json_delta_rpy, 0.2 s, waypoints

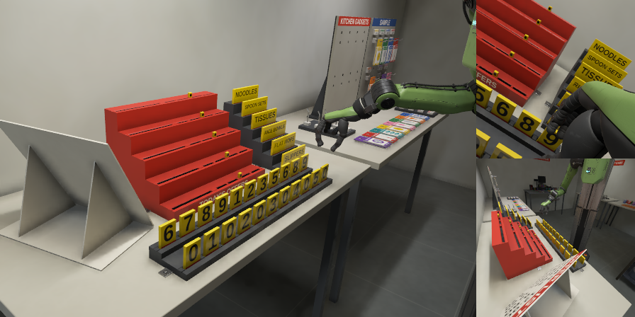R 374 -295 144, 17 4 -98, 92 -37 14, 27, tips 15 24 124, 24 66 125, 6 68 126, -10 40 66. Base. Camera 387 883 526, 20 -91 -36, -97 -24 7

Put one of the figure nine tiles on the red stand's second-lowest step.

{"arm": {"position": {"x": 6.8, "y": -40.6, "z": -6.0}, "rotation": {"roll": 3.0, "pitch": -2.7, "yaw": -4.3}, "grip": 0.23, "thumb": {"thumb_x": 0.0, "thumb_y": 3.9, "thumb_z": -0.1}, "index": {"index_x": 0.0, "index_y": -2.2, "index_z": 0.0}, "middle": {"middle_x": 0.0, "middle_y": -3.7, "middle_z": 0.0}, "ring": {"ring_x": -0.1, "ring_y": -0.1, "ring_z": -0.3}}}
